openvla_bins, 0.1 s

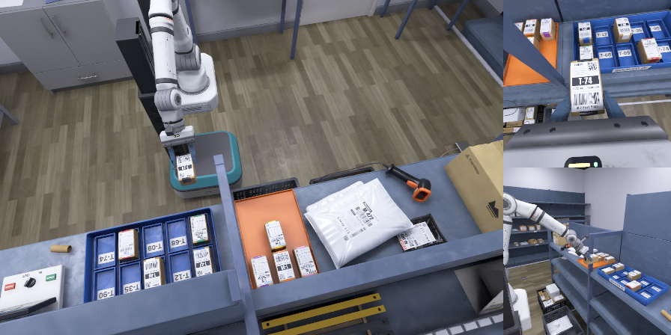R -240 -21 1056, 15 90 42, -98 20 -8, 57. Base. Camera 1112, -1 -48 -88

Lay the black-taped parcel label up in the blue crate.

112 138 124 128 128 128 122 128 128 128
